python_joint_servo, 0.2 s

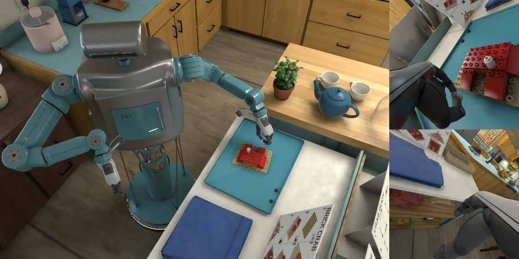R joints 71 45 -89 144 -151 92 -93, 352 -122 983, 0 0 -100, 99 16 0, 54, tips 15 0 124, 16 95 125, 6 43 74. L joints -43 17 53 118 53 -55 -14, 184 545 860, 3 1 -100, -93 -37 -3, 4, tips 18 -33 106, 19 -59 108, 6 -44 64. Torso joints 365. Base. Camera 1050 115 2130, -62 8 -78, 19 98 -6
right.servo_j([1.236, 0.786, -1.562, 2.513, -2.628, 1.614, -1.625])
right.gripper.move(0.054)
right.move_thumb(0.015, 0.000, 0.124)
right.move_index(0.016, 0.095, 0.125)
right.move_middle(0.006, 0.043, 0.074)
left.servo_j([-0.745, 0.290, 0.923, 2.052, 0.931, -0.953, -0.238])
left.gripper.move(0.004)
left.move_thumb(0.018, -0.033, 0.106)
left.move_index(0.019, -0.059, 0.108)
left.move_middle(0.006, -0.044, 0.064)
torso.move(0.365)
base.move(0.000, 0.000, 0.000)

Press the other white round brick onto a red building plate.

right.gripper.move(0.055)
right.move_thumb(0.015, -0.001, 0.124)
left.servo_j([-0.664, 0.311, 0.859, 2.142, 0.791, -1.046, -0.089])
left.gripper.move(0.000)
left.move_thumb(0.019, -0.041, 0.103)
left.move_index(0.020, -0.050, 0.103)
